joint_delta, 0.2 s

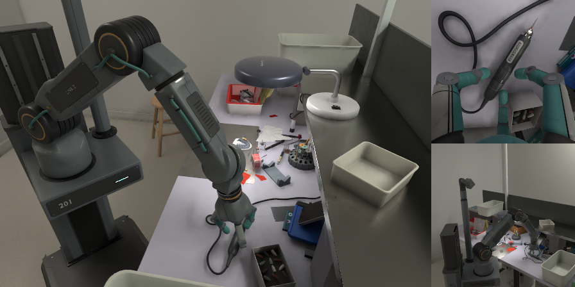R joints -28 48 97 4 30 -21, 549 291 28, 10 16 -98, 84 51 17, 47, tips 0 -34 142, 27 15 141, -27 15 141. Torso joints 493. Camera 903 -74 664, -65 52 -56, 62 78 0

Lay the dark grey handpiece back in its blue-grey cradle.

R499507498504493500509t500495499i507504500m493504500
